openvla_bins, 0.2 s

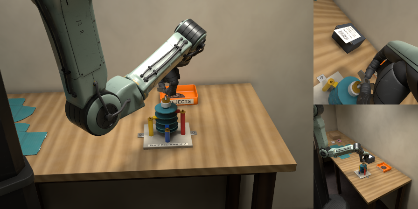R 31 -39 1177, 2 86 50, -37 -46 81, 2, tips 22 40 128, 25 69 131, 8 53 76, -13 51 67. Base. Camera 1528, -5 -88 -47

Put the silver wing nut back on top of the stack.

128 128 129 128 128 128 0 128 128 128 128 128 128 128 128 128 128 128 128 128 128 128
